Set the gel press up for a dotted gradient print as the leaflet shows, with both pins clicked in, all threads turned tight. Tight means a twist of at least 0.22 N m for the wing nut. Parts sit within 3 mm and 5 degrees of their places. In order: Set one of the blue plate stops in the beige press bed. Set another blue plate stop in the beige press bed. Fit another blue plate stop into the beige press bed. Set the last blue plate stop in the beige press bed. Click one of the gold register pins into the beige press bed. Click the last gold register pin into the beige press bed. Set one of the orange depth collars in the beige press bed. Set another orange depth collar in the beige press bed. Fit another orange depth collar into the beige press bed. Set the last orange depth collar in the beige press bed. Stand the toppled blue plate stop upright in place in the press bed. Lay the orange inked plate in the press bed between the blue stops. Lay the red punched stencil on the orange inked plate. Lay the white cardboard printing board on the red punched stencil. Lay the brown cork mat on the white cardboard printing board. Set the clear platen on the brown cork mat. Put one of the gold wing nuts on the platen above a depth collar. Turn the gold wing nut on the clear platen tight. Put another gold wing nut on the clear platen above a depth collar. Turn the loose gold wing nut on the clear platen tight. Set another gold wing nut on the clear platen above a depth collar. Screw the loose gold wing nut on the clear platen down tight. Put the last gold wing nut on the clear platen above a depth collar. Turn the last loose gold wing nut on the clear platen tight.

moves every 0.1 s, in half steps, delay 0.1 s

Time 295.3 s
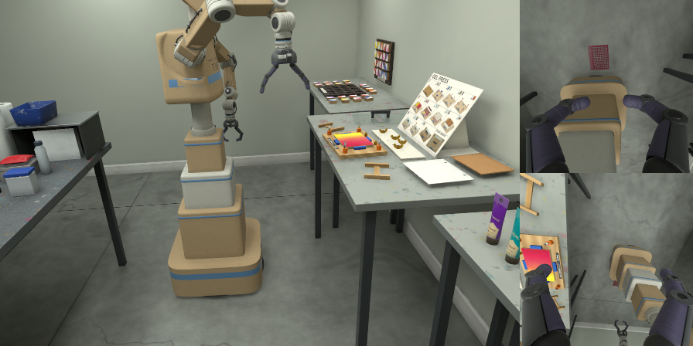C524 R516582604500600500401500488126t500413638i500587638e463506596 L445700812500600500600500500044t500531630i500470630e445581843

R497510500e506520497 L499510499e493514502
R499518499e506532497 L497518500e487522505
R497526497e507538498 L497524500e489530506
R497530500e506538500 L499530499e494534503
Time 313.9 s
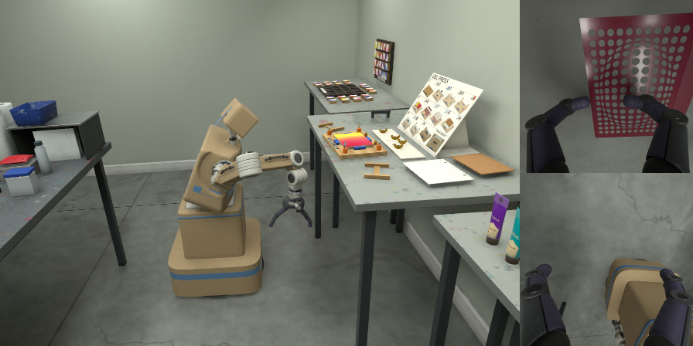C524 R517730604486599500402486488126t500413638i500587638e477649587 L443862813499600500400499499044t500531630i500470631e411744812

L500502500
hold
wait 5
L500500500
L500502500
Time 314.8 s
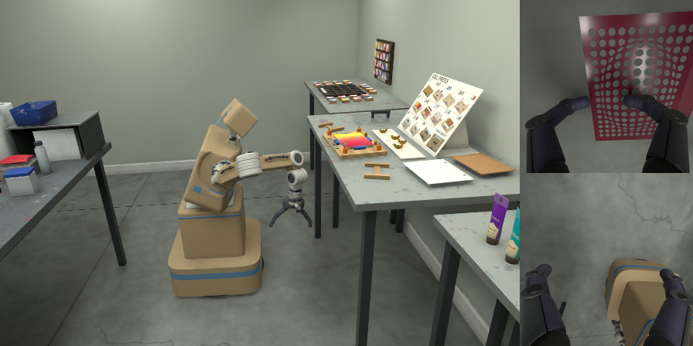C524 R517730604486599500402486488126t500413638i500587638e477649587 L443863813499600500400499499044t500531630i500470631e412745811

L500504500
hold
L500502500
L500502500
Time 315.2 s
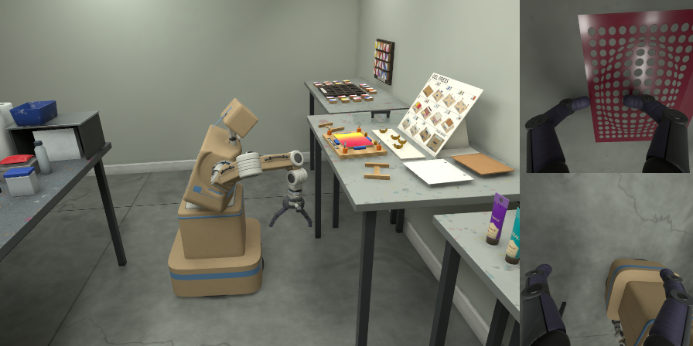C524 R517730604486599500402486488126t500413638i500587638e477649587 L443864813499600500400499499044t500531630i500470631e413745811

L500502500
L499502499
hold
L499502499t500499501
hold
hold
Lt500500501
hold
Li500501500
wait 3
L500502500
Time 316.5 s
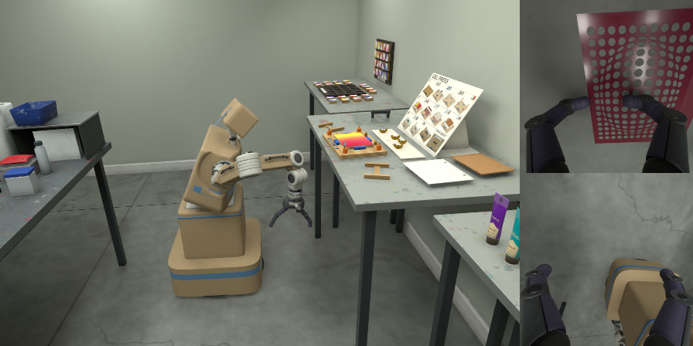C524 R517730604486599500402486488126t500413638i500587638e477649587 L443865813499600500400499499044t500530630i500470631e413746811

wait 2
Lt500498501i500502500
Lt500496500i500505499
Lt500494498i500509497
Lt500493498i500511496
L499502499t500495499
Lt500495500i500508498
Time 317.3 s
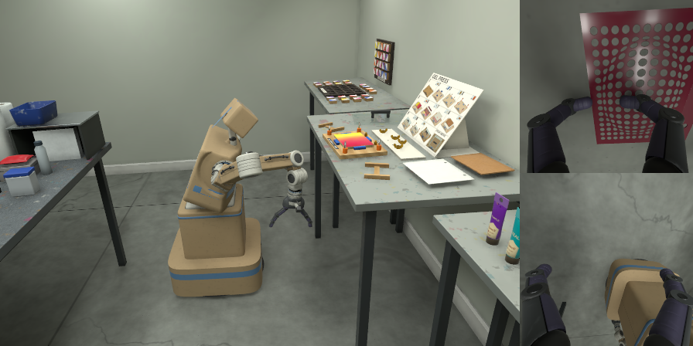C524 R517730604486599500402486488126t500413638i500587638e477649587 L443865813499600500400499499033t500525628i500475629e414746811

L500500500
L500502500t500505503i500494504
L500498500t500508503
Lt500509504
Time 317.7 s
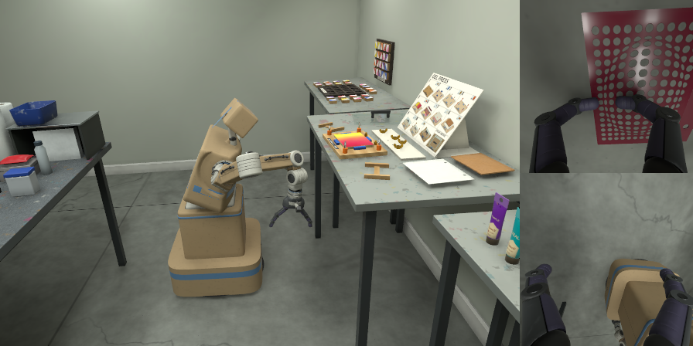C524 R517730604486599500402486488126t500413638i500587638e477649587 L443865813499600500400499499022t500520627i500482627e414746810

Lt500507503i500494502
Lt500505503i500494502
hold
Li500498501
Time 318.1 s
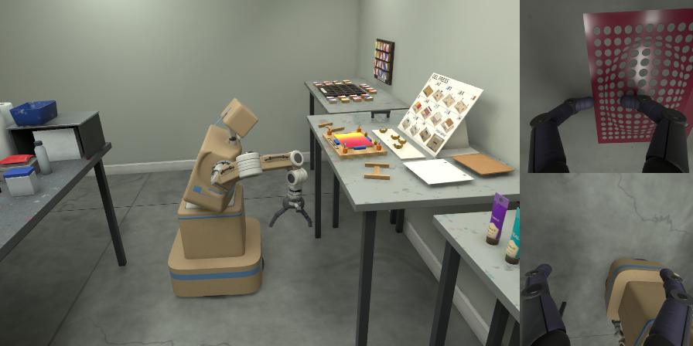C524 R517730604486599500402486488126t500413638i500587638e477649587 L443865813499600500400499499035t500527629i500475630e414746811

hold
Lt500503503i500501500
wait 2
L497504500499500501500
L497504500500500503500t500502503
L500506500500500503500
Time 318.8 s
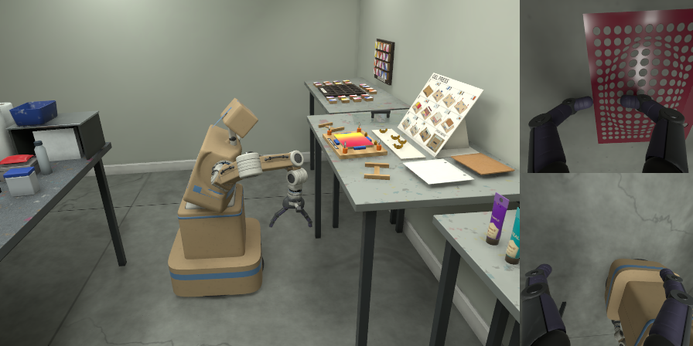C524 R517730604486599500402486488126t500413638i500587638e477649587 L443865813498600500400498499036t500527630i500474631e414746811

L500506500500500503500
L500506500500500503500
L500506500500500503500
L499508499500500503500
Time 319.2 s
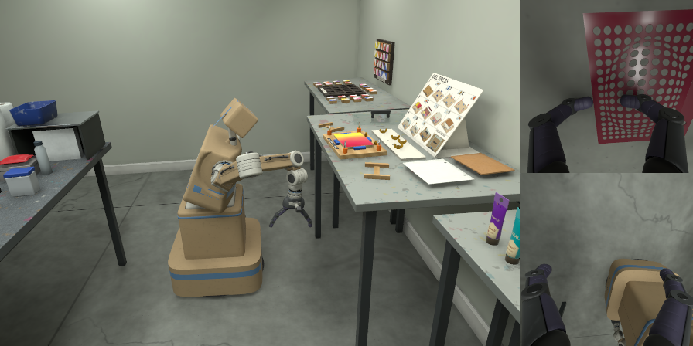C524 R517730604486599500402486488126t500413638i500587638e477649587 L443865813496600500400496499036t500527630i500474630e415746811

L497508500500500503500t500501502
Li500500502
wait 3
Lt500500502i500500503
hold
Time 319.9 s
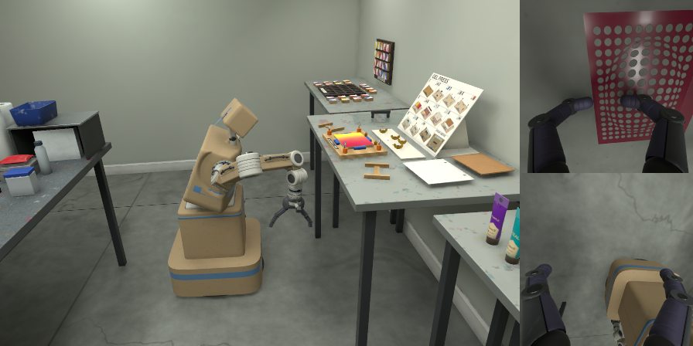C524 R517730604486599500402486488126t500413638i500587638e477649587 L443865813494600500400494499036t500527630i500474630e416747811

hold
Li500500503
Lt500500502
L497510500i500500504
hold
Lt500499502
L497510500
hold
Li500499504
hold
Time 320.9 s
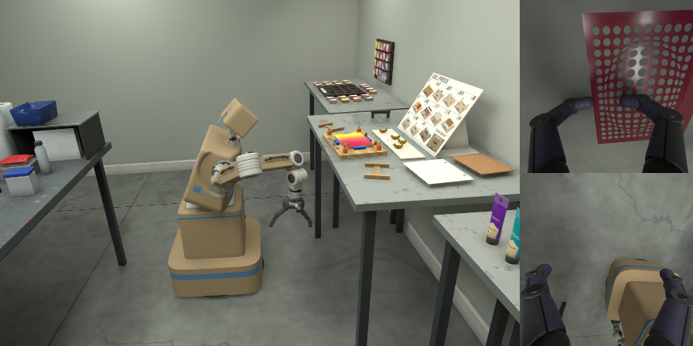C524 R517730604486599500402486488126t500413638i500587638e477649587 L443865813495600500400495499034t500526630i500475630e416747811

Lt500500501
Li500498504
hold
hold
Li500497505
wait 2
Lt500495500i500504502
Li500504501
Li500500501
Lt500500499i500504499
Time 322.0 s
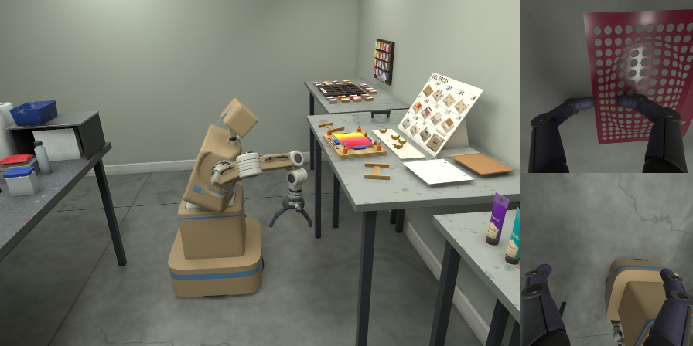C524 R517730604486599500402486488126t500413638i500587638e477649587 L443865813495600500400495499029t500522629i500477629e416747811

L494510500t500495497i500514495
L494510500t500489494i500522490
L492510500t500488495i500523490
Lt500490497i500518492
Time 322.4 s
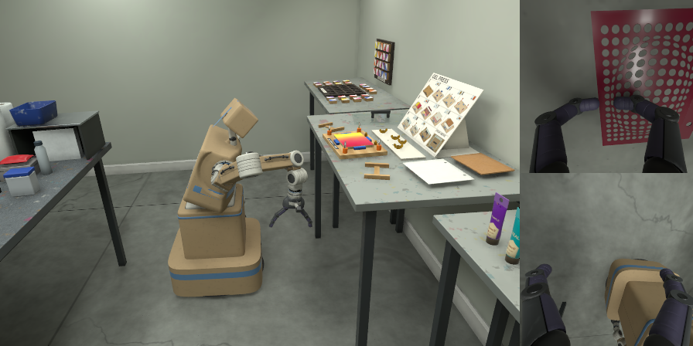C524 R517730604486599500402486488126t500413638i500587638e477649587 L443866813494600500400494499010t500515625i500488624e416747810

L500506500t500496501i500505501
L499506499t500512508i500480512
L500498500t500515509i500477512
R499496501 Lt500517509i500473512
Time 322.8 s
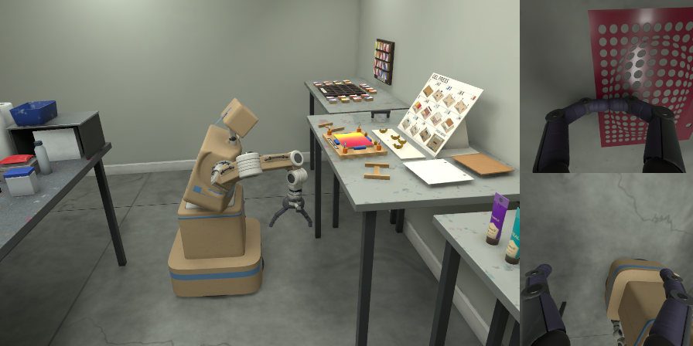C524 R517730604486599500402486488126t500413638i500587638e477649587 L443866813494600500400494499002t500512624i500493623e417748810

Lt500515508i500476510
Lt500512507i500480508
Li500482507
Li500483507
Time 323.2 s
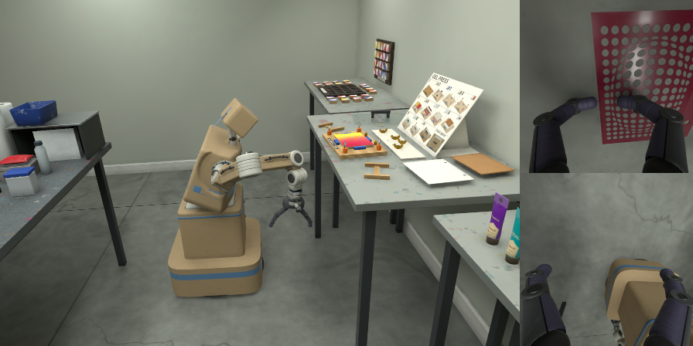C524 R517730604486599500402486488126t500413638i500587638e477649587 L443865813494600500400494499027t500523629i500479629e416747811

Lt500507505
Lt500506505i500485507
Lt500505505
hold
Lt500504505i500486507
Lt500504505i500486508
Lt500503505
Li500487508
Lt500503504
L503514500t500502504
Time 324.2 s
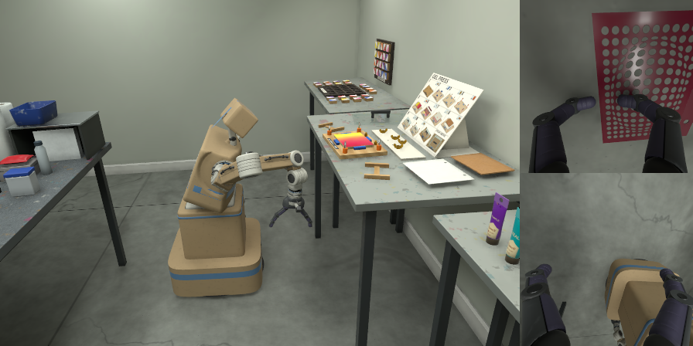C524 R517730604486599500402486488126t500413638i500587638e477649587 L442865813494600500400494499028t500523631i500478631e415747811

Li500488507
hold
Lt500501503
Li500489507
hold
Lt500500502
Li500490507
Lt500499502
Li500490507
Lt500499502i500490507
hold
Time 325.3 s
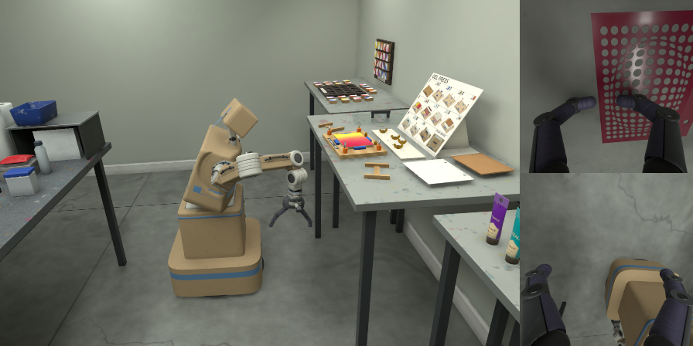C524 R517730604486599500402486488126t500413638i500587638e477649587 L442865813494600500400494499027t500522631i500478631e415747811

Li500490507
hold
L501508499500500500500t500500501i500491507
L500496500500500497500
L500486500500500494500t500500501
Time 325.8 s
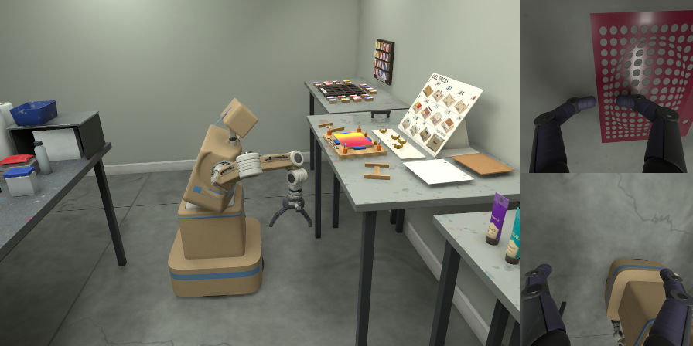C524 R517730604486599500402486488126t500413638i500587638e477649587 L443864813495600500400495499026t500521631i500479632e415747811

L503480500500500494500t500500499
L501476501498500496500i500496502
L500472500498500496500i500506495
L499478499t500500499i500508494
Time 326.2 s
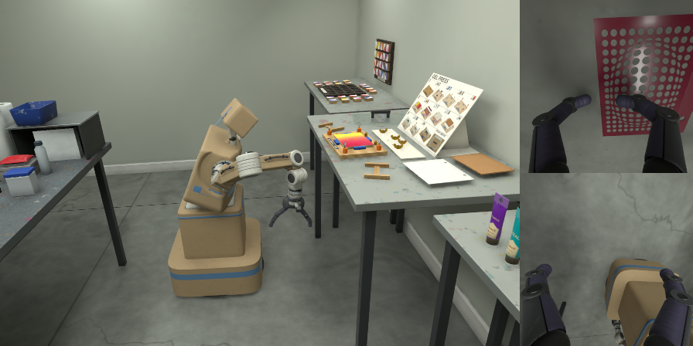C524 R517730604486599500402486488126t500413638i500587638e477649587 L443860813498600500400498499034t500521631i500471637e411744812

L499488499500500497500i500508494
hold
hold
hold
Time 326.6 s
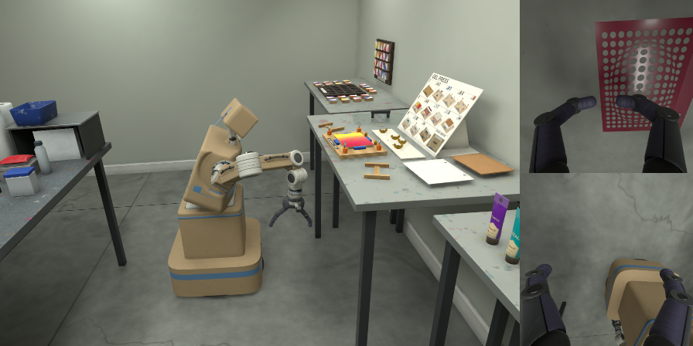C524 R517730604486599500402486488126t500413638i500587638e477649587 L443858813500600500400500499025t500521630i500479631e409742813

hold
L500500500
L499502501
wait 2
Lt500502500i500498500
Lt500510500i500490500
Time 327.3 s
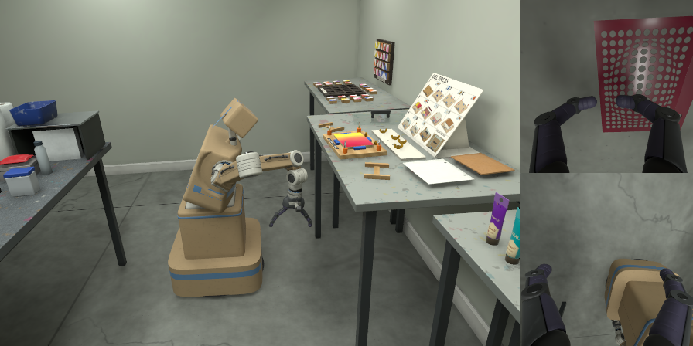C524 R517730604486599500402486488126t500413638i500587638e477649587 L443859813500600500400500499025t500521630i500479631e409742813

hold
hold
hold
hold
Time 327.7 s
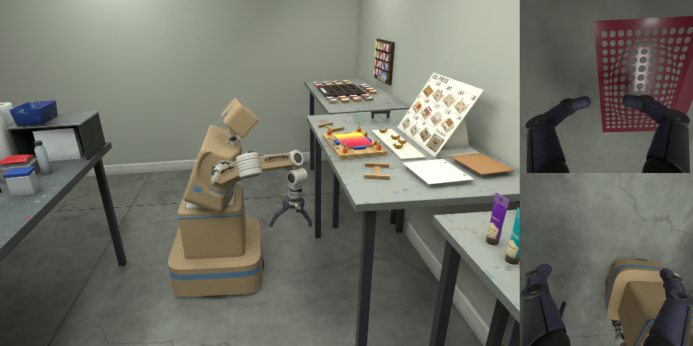C524 R517730604486599500402486488126t500413638i500587638e477649587 L443859813500600500400500499044t500531630i500470631e409742813

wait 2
Lt500512511
Lt500518514
Lt500526510
Lt500535501
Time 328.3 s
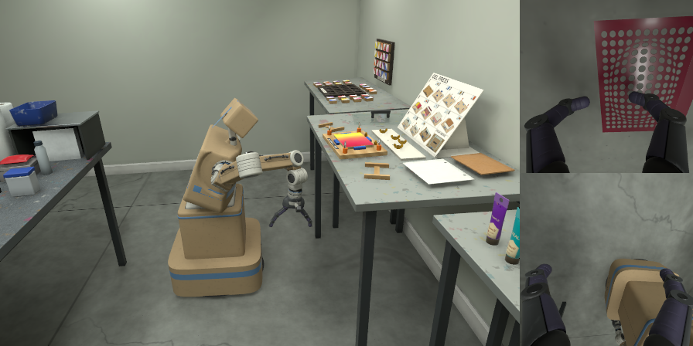C524 R517730604486599500402486488126t500413638i500587638e477649587 L443859813500600500400500499059t500545641i500469631e409742813

Lt500537496
Lt500531494
Lt500521493
Lt500513493
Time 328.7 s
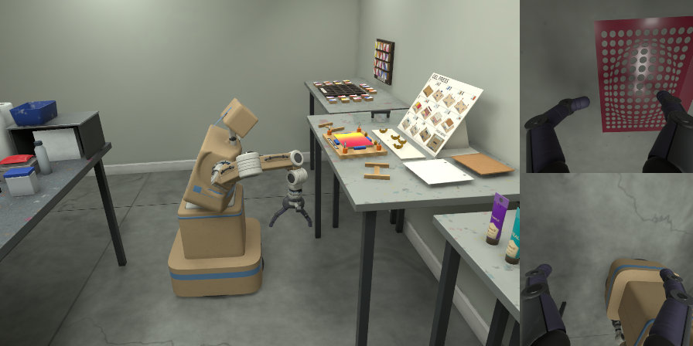C524 R517730604486599500402486488126t500413638i500587638e477649587 L443859813500600500400500499099t500585639i500469631e409742813

Lt500508495
Lt500506496
Lt500504498
Lt500503498
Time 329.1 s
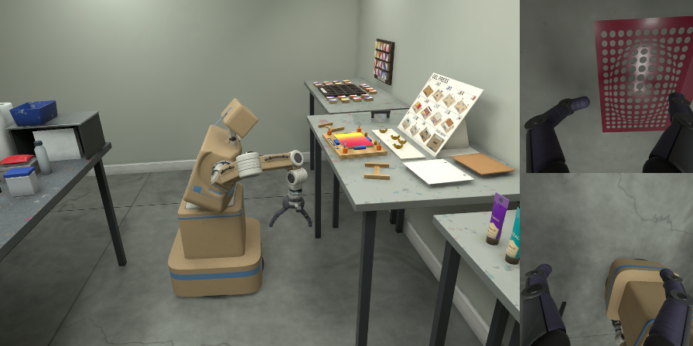C524 R517730604486599500402486488126t500413638i500587638e477649587 L443859813500600500400500499110t500596632i500469631e409742813

hold
Lt500499500
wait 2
L496508499501500501500
L491516498500500503500
L489520498500500503500
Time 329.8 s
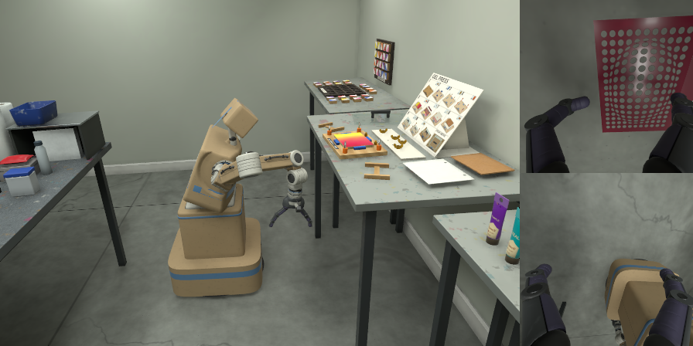C524 R517730604486599500402486488126t500413638i500587638e477649587 L442859813500600500400500499111t500597631i500469631e409742812

L489520498499500504500
L491518498
L493516499500500503500
L494512500
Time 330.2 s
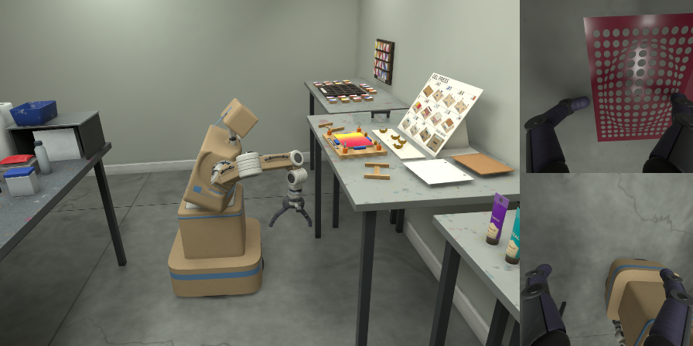C524 R517730604486599500402486488126t500413638i500587638e477649587 L440864813497600499400497499111t500597631i500469631e412745811

L497508500
L497508500
L497508500t500492506
Lt500484511
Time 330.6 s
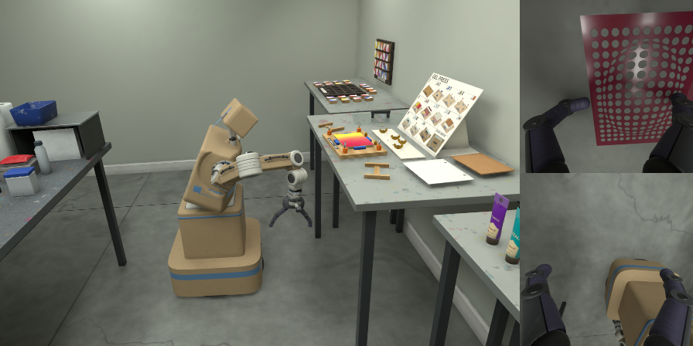C524 R517730604486599500402486488126t500413638i500587638e477649587 L440865813497600500400497499111t500597631i500470628e413746810

Lt500477514
L497508500t500477514
Lt500477513
Lt500477512
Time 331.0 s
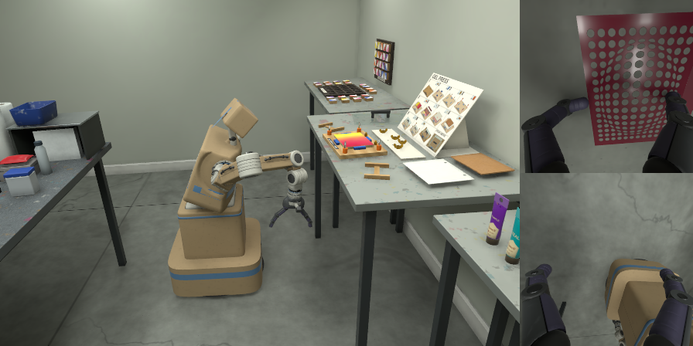C524 R517730604486599500402486488126t500413638i500587638e477649587 L440865813495600500400495500107t500592636i500468629e414746810

Lt500481511
Lt500487508
Lt500493504
L497512500t500501499
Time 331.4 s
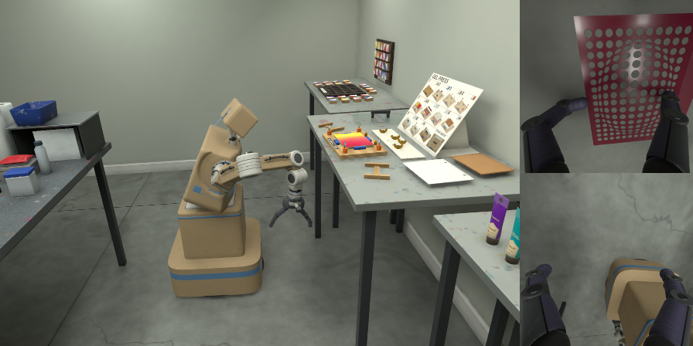C524 R517730604486599500402486488126t500413638i500587638e477649587 L439865813493600500400493500105t500590639i500468629e414746811

L494512500t500508493
L492510500t500513488
hold
L489508500t500505494
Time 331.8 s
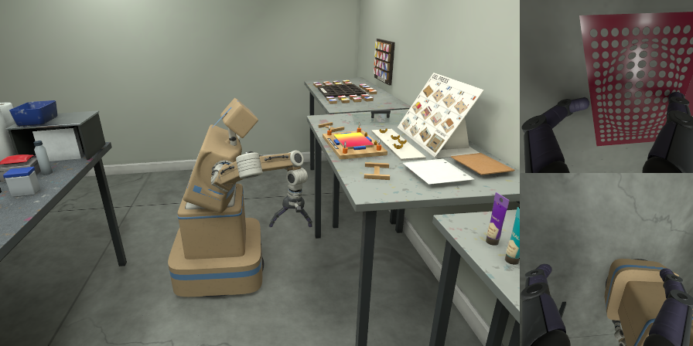C524 R517730604486599500402486488126t500413638i500587638e477649587 L440865813495600500400495500112t500598632i500469627e414746810

Lt500496502
Lt500494505
L492506500t500495505
Lt500496504
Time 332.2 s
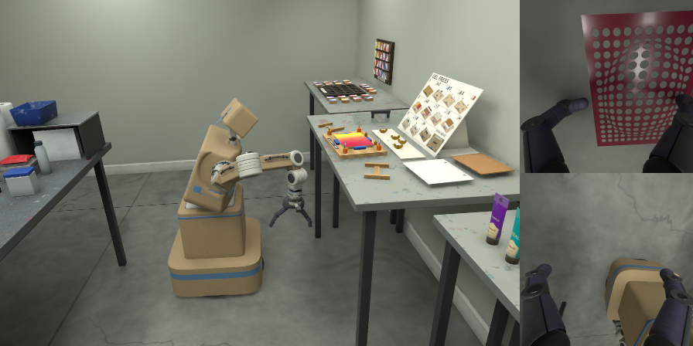C524 R517730604486599500402486488126t500413638i500587638e477649587 L440866813498600500400498499115t500600629i500468627e413746810

Lt500488508
Lt500482512
Lt500477514
Lt500477514
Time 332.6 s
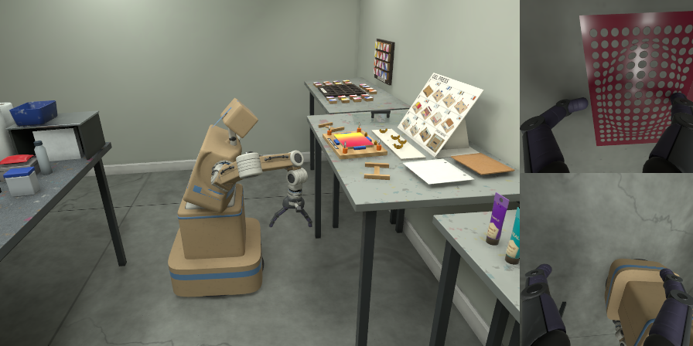C524 R517730604486599500402486488126t500413638i500587638e477649587 L439865813497600500400497500112t500596633i500467628e413746810

Lt500477513
Lt500477513
Lt500481511
Lt500486508
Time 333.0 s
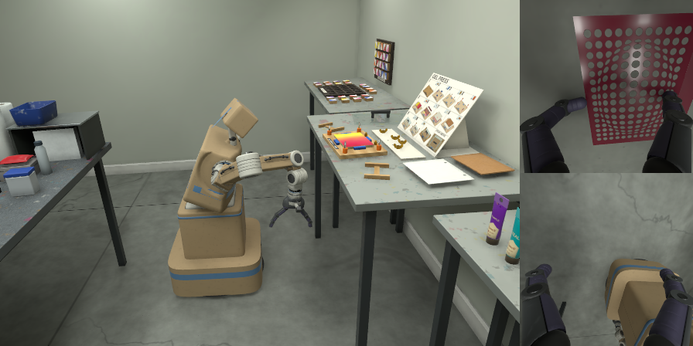C524 R517730604486599500402486488126t500413638i500587638e477649587 L439865813494600500400494500107t500589638i500466629e414746811

Lt500495503
Lt500504496
Lt500512489
Lt500513487
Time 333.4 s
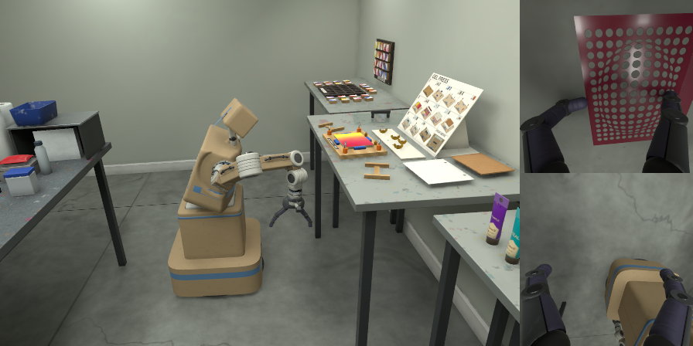C524 R517730604486599500402486488126t500413638i500587638e477649587 L439865813494600500400494500108t500592637i500468628e414746811

Lt500508491
Lt500500497
Lt500496504
Lt500496504
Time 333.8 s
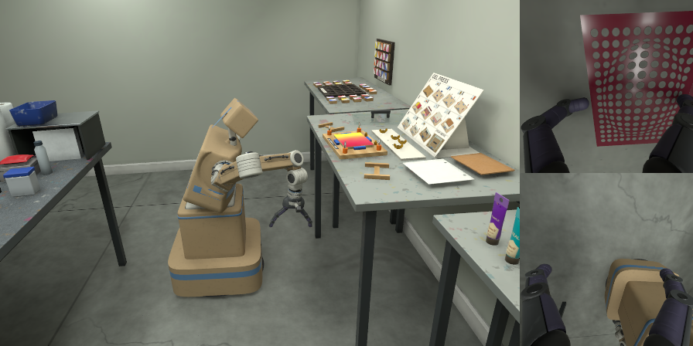C524 R517730604486599500402486488126t500413638i500587638e477649587 L440866813497600500400497499116t500602626i500469627e413746810

Lt500497504
Lt500496504
Lt500490507
Lt500482512
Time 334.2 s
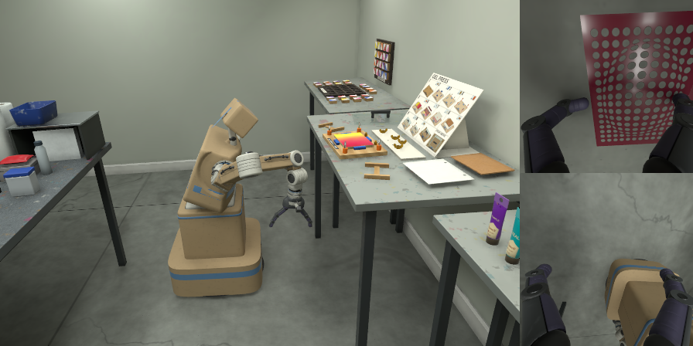C524 R517730604486599500402486488126t500413638i500587638e477649587 L440866813497600500400497499113t500599630i500469627e413746810

Lt500477515
Lt500478514
Lt500477513
Lt500478512
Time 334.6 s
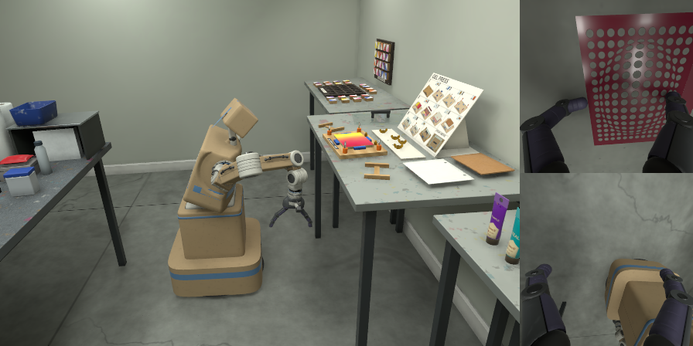C524 R517730604486599500402486488126t500413638i500587638e477649587 L439865813495600500400495500109t500592636i500466629e413746810

Lt500483509
Lt500489506
Lt500497502
Lt500503498
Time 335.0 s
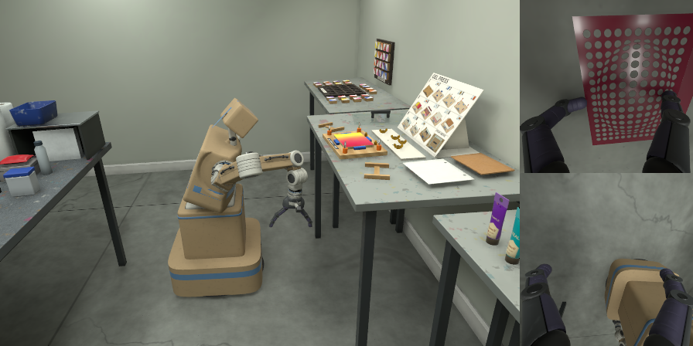C524 R517730604486599500402486488126t500413638i500587638e477649587 L439865813493600500400493500107t500590638i500466629e414746811

Lt500507494
Lt500509491
Lt500510491
Lt500505494
